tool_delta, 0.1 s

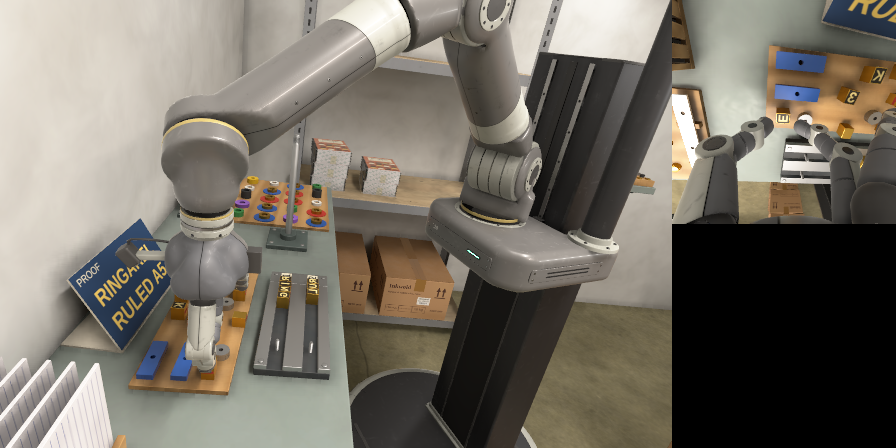R -123 398 469, 1 100 5, -10 -5 99, 27, tips 0 -26 176, 30 124 158, 0 24 178, -30 125 157. Base. Camera 463, 5 39 92, 99 -13 0

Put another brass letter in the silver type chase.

R501500501501501501501t500500500i500501499m500500500r500500500 B500500500
